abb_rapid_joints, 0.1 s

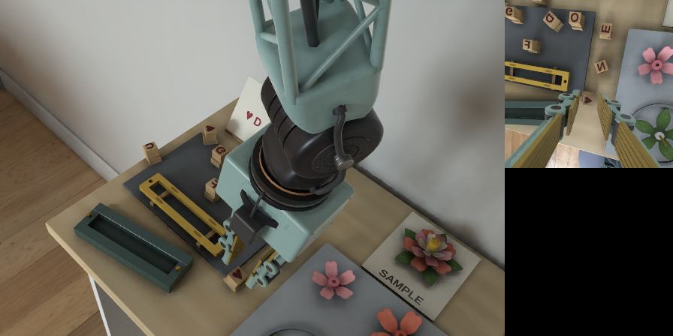R joints -6 36 124 34 21 -26, 655 134 74, 2 20 -98, 2 -98 -20, 34. Torso joints 159. Camera 343 -109 727, 51 41 -76, 68 -73 7
MoveAbsJ [-6.2,36.4,123.9,33.5,20.5,-26.2], vmax, fine, tool0;
g_MoveTo 34.3;
Set_torso [159.3];

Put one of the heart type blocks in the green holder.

MoveAbsJ [-5.4,37.2,123.8,37.2,21.0,-29.4], vmax, fine, tool0;
